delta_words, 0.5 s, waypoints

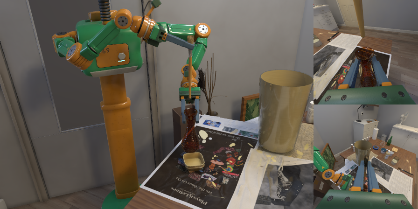R 94 219 876, 89 44 8, 9 -1 -100, 8. L 94 490 866, -7 50 -87, -100 0 8, 37. Camera 673, -3 44 90, 100 6 0

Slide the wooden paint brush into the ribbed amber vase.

R right 0 close 8 L left 1 up 25 away 5 tipnear 5 close 15
